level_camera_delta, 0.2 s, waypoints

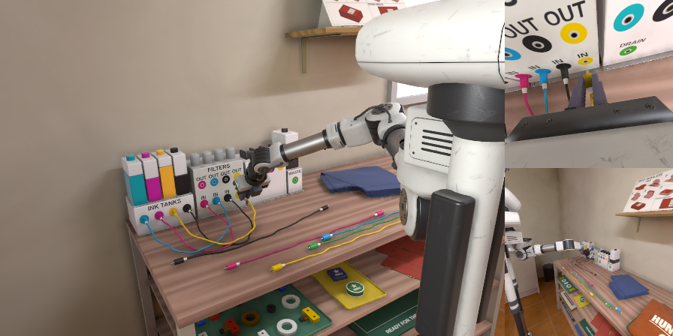R -55 472 1154, -31 74 59, 88 -1 47, 13. Base. Camera 532, -2 31 95, 100 6 0

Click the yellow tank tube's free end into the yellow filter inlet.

R498501505500500500487 B499500500
